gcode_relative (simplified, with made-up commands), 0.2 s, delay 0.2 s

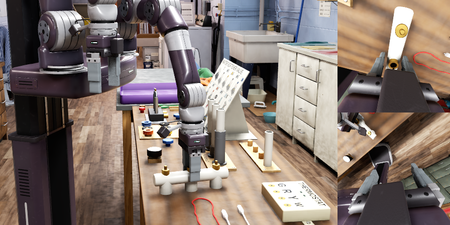R 234 -284 321, 0 0 -100, 0 -100 0, 94. L 413 -122 49, 0 0 -100, 57 -82 0, 49. Base. Camera 759 -1335 527, -31 92 -23, 95 32 0

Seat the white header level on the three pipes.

T2 G91 G1 X-0.3 Y-0.1 Z-2.4
